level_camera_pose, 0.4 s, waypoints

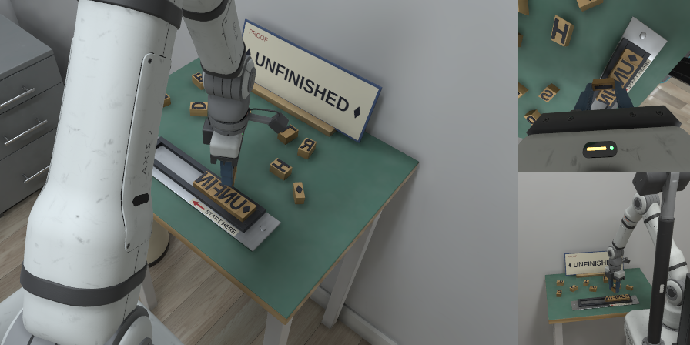R -23 679 598, 0 100 0, -13 0 -99, 39. Camera 745, 4 75 66, 100 -5 0
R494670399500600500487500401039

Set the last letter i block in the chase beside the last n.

R478671405500600500440500420030
